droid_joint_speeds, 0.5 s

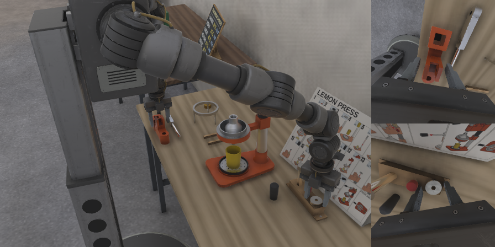R joints 64 8 -127 31 -45 16 -86, 590 -259 55, 0 0 -100, 58 -82 0, 52. L joints 45 55 -123 117 -26 -49 45, 184 338 70, 0 0 -100, 100 10 0, 60. Torso joints 904. Base. Camera 24 -1080 973, 16 82 -54, 97 -23 -6

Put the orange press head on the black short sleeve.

[0.00, -0.01, 0.00, -0.01, 0.00, 0.01, 0.00, 0.89, 0.00, 0.00, 0.00, 0.00, 0.01, 0.00, -0.01, 0.82, 0.000, 0.000, 0.000, 0.000]
